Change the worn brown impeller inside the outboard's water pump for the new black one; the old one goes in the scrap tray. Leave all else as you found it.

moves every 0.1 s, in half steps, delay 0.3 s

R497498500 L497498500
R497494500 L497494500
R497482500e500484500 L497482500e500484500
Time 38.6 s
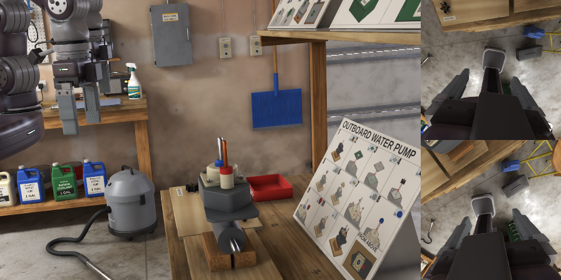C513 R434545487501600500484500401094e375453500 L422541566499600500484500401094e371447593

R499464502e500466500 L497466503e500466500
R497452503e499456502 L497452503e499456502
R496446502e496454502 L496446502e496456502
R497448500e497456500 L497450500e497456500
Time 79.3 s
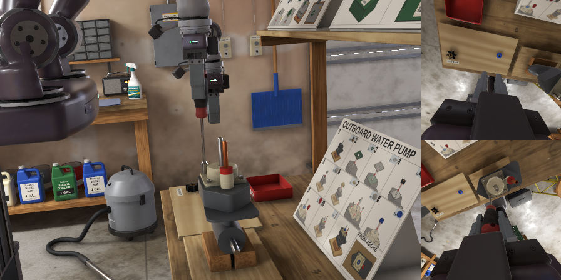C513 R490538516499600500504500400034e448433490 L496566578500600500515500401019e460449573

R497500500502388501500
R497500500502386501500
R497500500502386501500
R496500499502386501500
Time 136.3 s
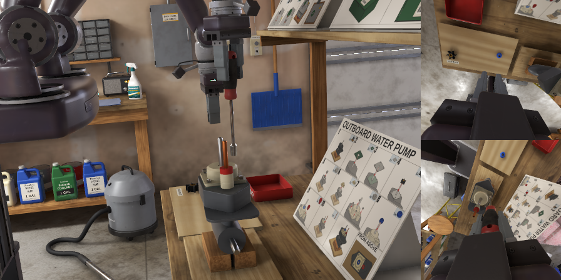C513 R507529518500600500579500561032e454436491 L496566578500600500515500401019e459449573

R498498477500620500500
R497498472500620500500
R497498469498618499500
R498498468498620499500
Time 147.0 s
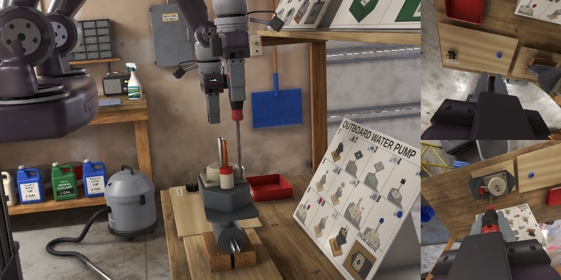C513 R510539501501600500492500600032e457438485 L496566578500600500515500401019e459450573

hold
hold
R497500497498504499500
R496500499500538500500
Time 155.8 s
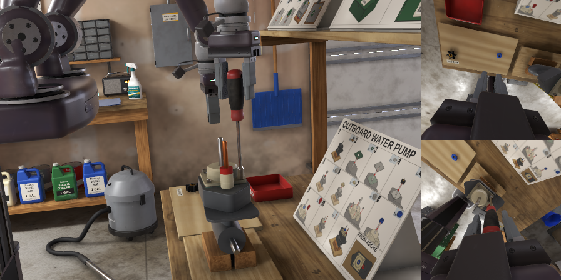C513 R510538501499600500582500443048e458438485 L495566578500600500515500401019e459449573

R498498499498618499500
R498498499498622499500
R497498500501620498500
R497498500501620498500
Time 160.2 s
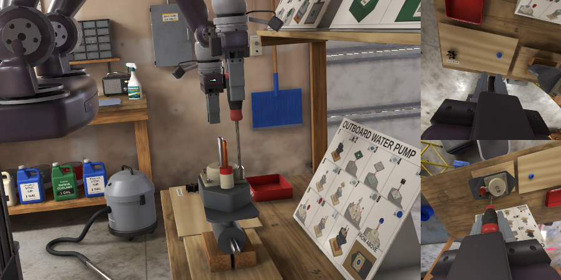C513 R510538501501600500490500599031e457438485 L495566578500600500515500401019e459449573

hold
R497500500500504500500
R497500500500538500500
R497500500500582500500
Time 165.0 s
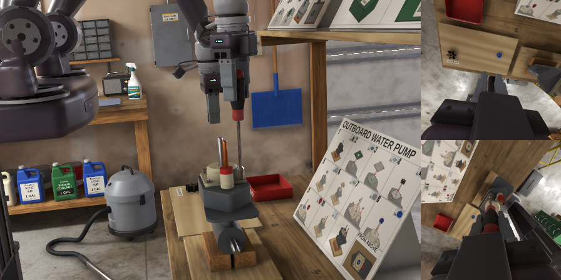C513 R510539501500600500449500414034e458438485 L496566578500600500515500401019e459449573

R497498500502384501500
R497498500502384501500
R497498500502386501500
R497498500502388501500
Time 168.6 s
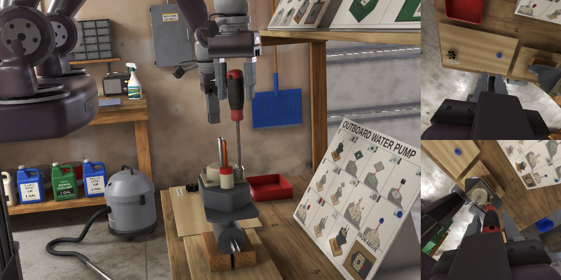C513 R510539501499600500588501453049e458438485 L495566578500600500515500401019e459449573

R498500499498620499500
R497500500498620499500
R496498499500618497500
R497498500500620497500
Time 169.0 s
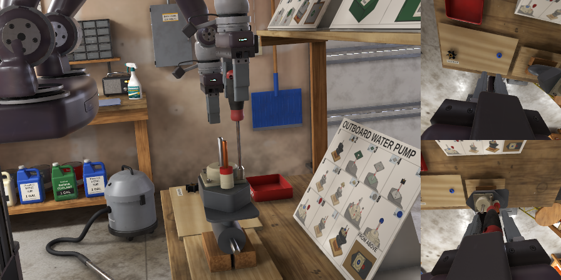C513 R510538501499600500519500402049e458438485 L495566578500600500515500401019e459449573

R497498500500620500500
R497498500500620500500
R498498499500620500500
R498498499498620499500
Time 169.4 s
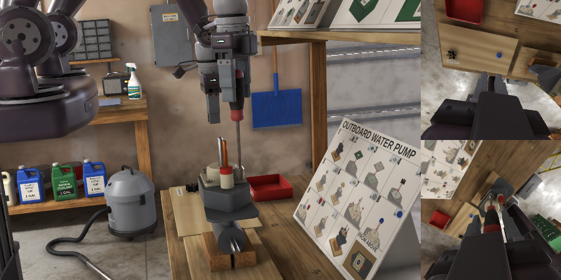C513 R510539502500600500437500422049e457438485 L495566578500600500515500401019e459449573

R498498499498620499500
R497498500500616497460
R496498499500578497460
R496498499500532500460
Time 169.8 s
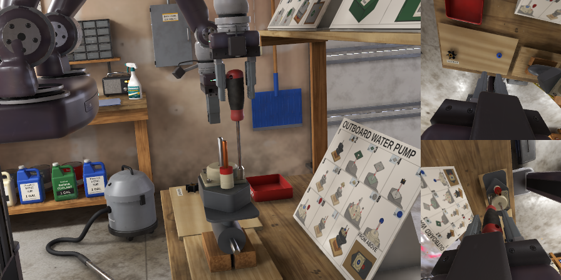C513 R510539501500600500400500500049e458438485 L496566578500600500515500401019e459449573

hold
R497498497500498500500
R496498499500462500500
R497498500500420500500
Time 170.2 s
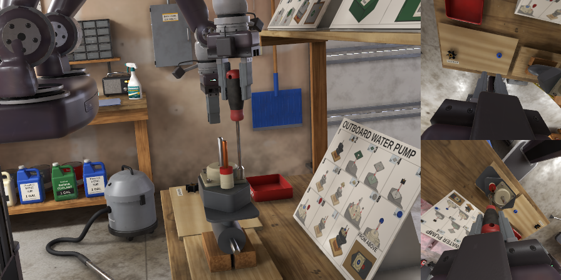C513 R510539501501600500411500545033e457438485 L495566578500600500515500401019e459449573

R497498500500394500500
R498498499502390501500
R498498499502390501500
R498498499500390500500
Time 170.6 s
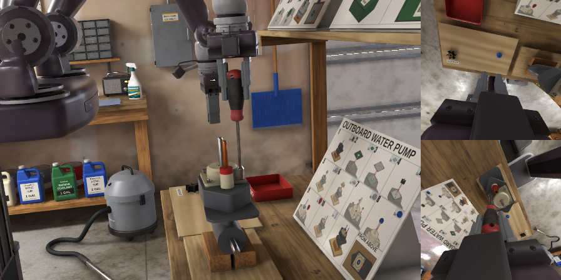C513 R510539502501600500400501508033e457438485 L495566578500600500515500401019e459449573

R497498500500388500500
R497498500500388500500
R497498500500388500500
R498500499502388501500
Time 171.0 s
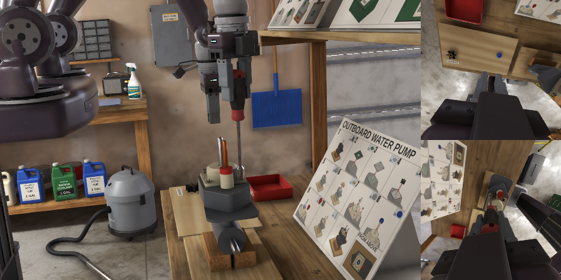C513 R510538501500600501426500433033e457438485 L496566578500600500515500401019e459449573

R498500499502390501500
R497498500502390501500
R497498500502388501500
R497498500502388501500
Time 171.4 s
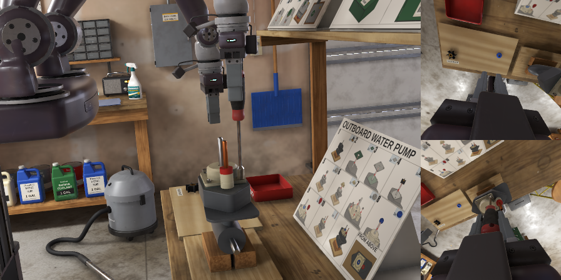C513 R510538501499600500498500400033e458438485 L495566578500600500515500401019e459449573

R497500500502388501500
R496500502502388501500
R496500502502388501500
R497500500503388503500
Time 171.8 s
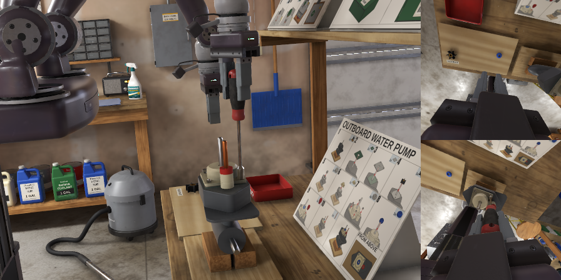C513 R510538501499600499571500430033e458438485 L496566578500600500515500401019e459449573

R497500500503388503500
R497500500503392503500
R496498499502426501500
R496498499502468501500
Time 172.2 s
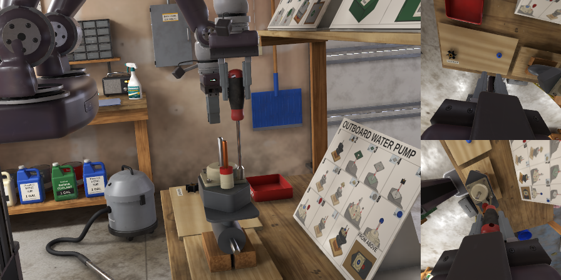C513 R510538501500600499600500505033e458438485 L495566578500600500515500401019e459449573

hold
hold
R496498499
R495498496
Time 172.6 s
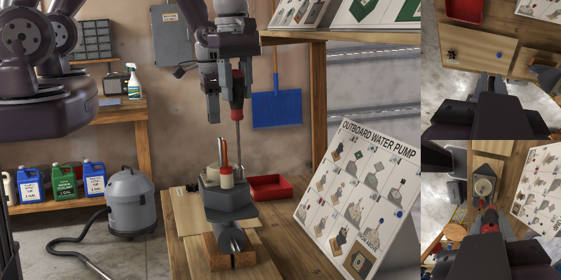C513 R510538501500600499588500547033e457438485 L496566578500600500515500401019e459449573

R495494496
R497490497
R497486497
R497484497
R496478499
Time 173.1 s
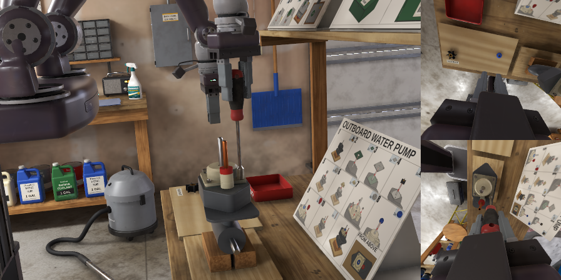C513 R510538501500600500589500546033e457438485 L496566578500600500515500401019e459449573

R496472499500508500500
R498460499498544499500
R498454499498584499500
R496468502498604499500
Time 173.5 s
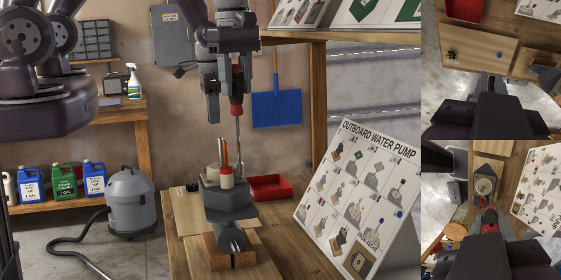C513 R510535501500600500589501546033e456437484 L496566578500600500515500401019e459449573

R489486504500610500500
R482496506500610500500
R475498508500610500500
R468498508500610500500
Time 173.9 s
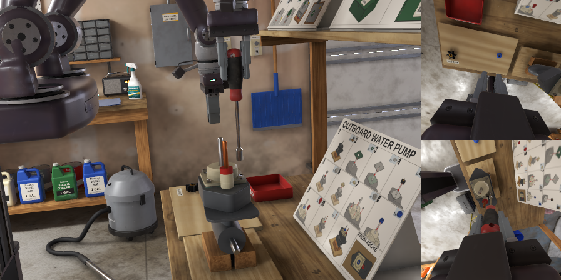C513 R509528501500600499600500497033e453434483 L495566578500600500515500401019e459449573

R463498504500610500500
R463498498500610500500
R465498495500610500500
R468498489500610500500
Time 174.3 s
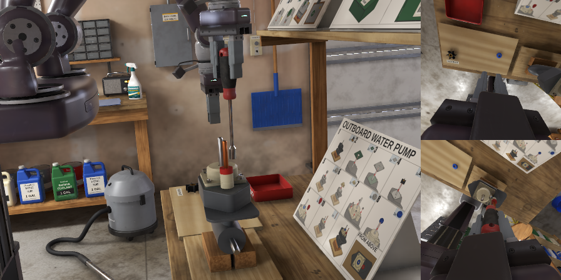C513 R505527502500600500567500426033e450433483 L496566578500600500515500401019e459449573

R470498483500610500500
R471498479500610500500
R475498477498608499500
R481496479498608499500
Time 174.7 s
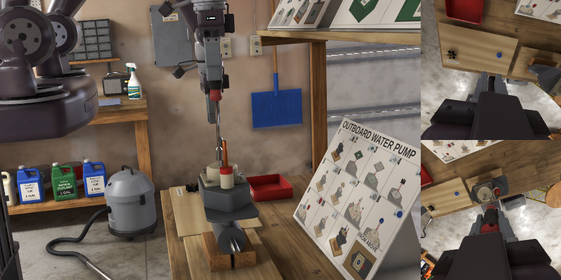C513 R498528501500600501493501400033e444431482 L495566578500600500515500401019e459449573

R485498483500608500500
R490510490500612500500
R494522495500606500500
R496520499498580499500
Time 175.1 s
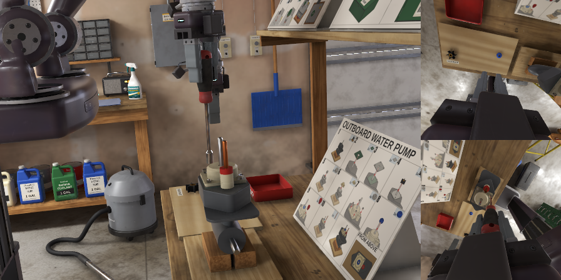C513 R494528497501600501424501435033e440429480 L495566578500600500515500401019e459449573

R496510499498554499500
R497502500500526500500
hold
hold
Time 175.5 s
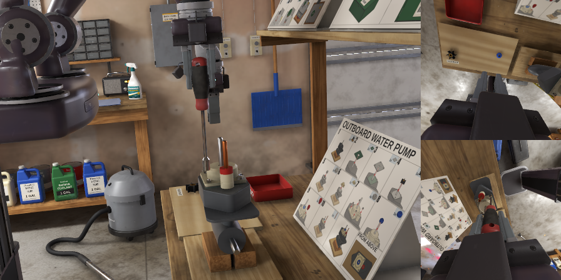C513 R492531495500600500400500502033e441430480 L496566578500600500515500401019e459450573

hold
hold
hold
hold
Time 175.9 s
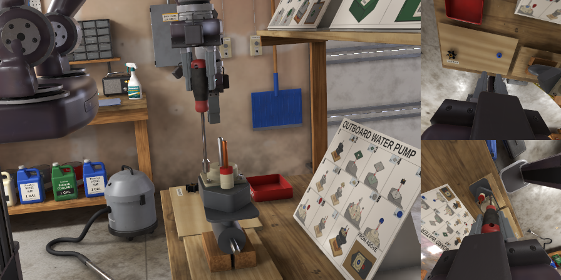C513 R492532496500600500401500514033e441430480 L495566578500600500515500401019e459449573

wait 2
R500502510501500498500
R501508521
R501516518501498498500
R499520507
R497516500
R497508497
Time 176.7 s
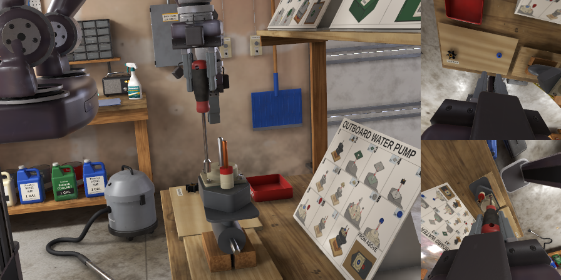C513 R493533498501600501401501513033e442430481 L495566578500600500515500401019e459449573

hold
hold
hold
R497498500
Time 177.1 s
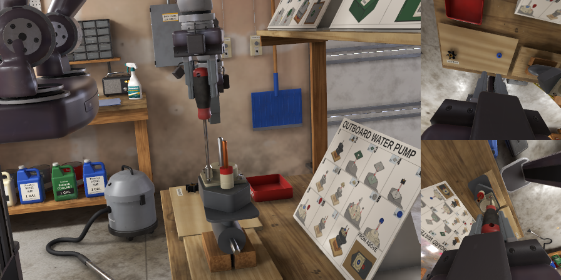C513 R493536499501600501401501513033e444432482 L496566578500600500515500401019e459449573

R497500500
R496502499
R496504499
R496504499
R497504500
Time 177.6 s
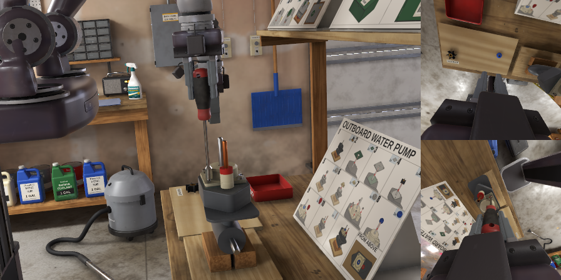C513 R493537499501600501401501513033e444432482 L496566578500600500515500401019e459449573

R498504499
R498498499
hold
hold
